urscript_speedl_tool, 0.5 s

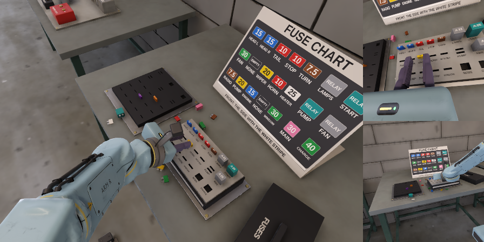R 17 506 335, 75 41 52, 56 2 -83, 23. Base. Camera 585, 1 78 63, 100 -2 0

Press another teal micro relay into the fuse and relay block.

speedl(in_tool([-0.005, -0.164, -0.078, -0.11, -0.60, 0.06]), a=5)
rq_move(113)
set_base([0.000, 0.000, 0.000])
